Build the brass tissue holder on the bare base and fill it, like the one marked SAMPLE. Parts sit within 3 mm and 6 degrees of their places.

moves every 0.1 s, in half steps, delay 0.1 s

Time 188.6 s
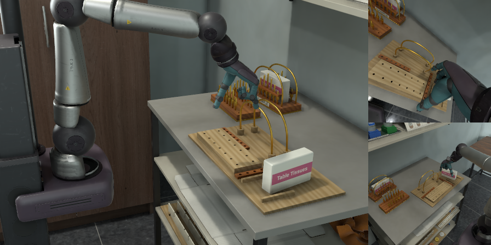C524 R536622549487599496595514529072t515488623i516606624m506544574r490540566l479539559e430555549

R487562383498494506500
R490594409
R493620444
R495634471499498502500
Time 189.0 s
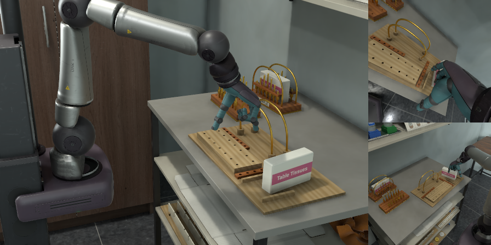C524 R534631532484599495593517532072t515488623i516606624m506544574r490540566l479539559e435556549

R496630489
R498614496
R498580499
R498546499
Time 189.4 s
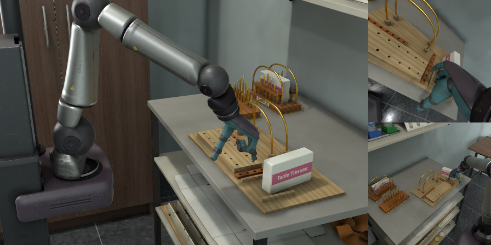C524 R534651529483598494593518533072t515488623i516606624m506544574r490540566l479539559e443557549

R498520499
hold
hold
hold
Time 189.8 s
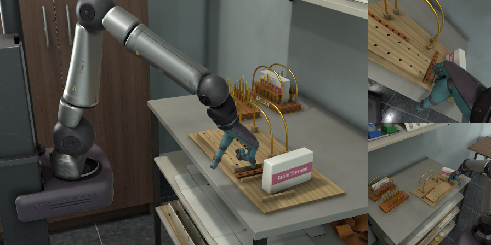C524 R534655529483598494593518533072t515488623i516606624m506544574r490540566l479539559e446558549

hold
hold
hold
R499498502
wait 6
R498504499
R500508497
